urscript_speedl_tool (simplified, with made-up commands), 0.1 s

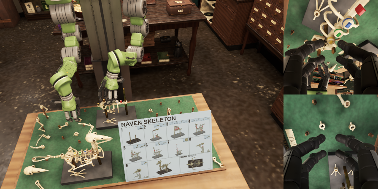R -396 846 736, 0 100 0, -11 0 99, 19, tips 18 -17 147, 18 17 147, -18 17 147, -18 -18 146. L -229 801 805, -31 91 -28, 65 -1 -76, 24, tips 18 20 146, 18 -20 147, -18 -19 146, -18 20 146. Base. Camera 979, -3 69 73, 100 4 0

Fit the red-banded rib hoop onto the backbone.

right: speedl(in_tool([0.000, 0.000, 0.000, 0.00, 0.00, 0.00]), a=5)
right: rq_move(218)
right: set_thumb([0.000, 0.000, 0.000])
right: set_index([0.000, 0.000, 0.000])
right: set_middle([0.000, 0.000, 0.000])
right: set_ring([0.000, 0.000, 0.000])
left: speedl(in_tool([-0.019, 0.033, -0.066, 0.00, 0.00, 0.00]), a=5)
left: rq_move(207)
left: set_thumb([0.000, 0.000, 0.000])
left: set_index([0.000, 0.000, 0.000])
left: set_middle([0.000, -0.011, 0.000])
left: set_ring([0.000, 0.000, 0.000])
set_base([0.000, 0.000, 0.00])
